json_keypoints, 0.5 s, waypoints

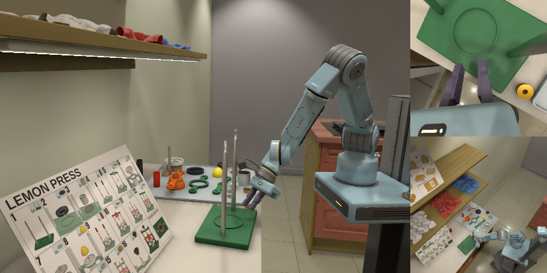R 537 235 69, 59 27 -76, 40 -92 -1, 24. Base. Camera 733 1178 495, -6 -97 -22, -100 6 1
{"arm": {"points": [465.6, 202.8, 160.4, 527.8, 254.6, 69.1, 545.2, 214.8, 68.8]}, "base": [0.0, 0.0, 0.000]}

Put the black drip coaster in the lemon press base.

{"arm": {"points": [423.3, 144.8, 157.6, 493.6, 183.3, 65.7, 503.2, 140.8, 65.6]}}
